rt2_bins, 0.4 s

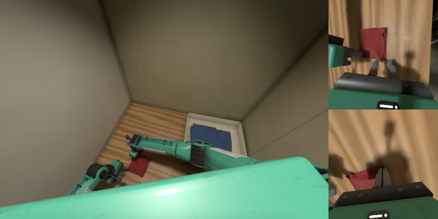R 450 133 15, 2 14 -99, 79 -61 -7, 2. L 342 210 63, 17 -38 -91, -73 57 -38, 25. Base. Head -9 52. Camera 128 -9 905, 61 -9 -79, -15 -99 0

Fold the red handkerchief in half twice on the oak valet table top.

0 128 128 128 128 128 128 241 129 128 130 130 131 128 198 128 128 128 128 128
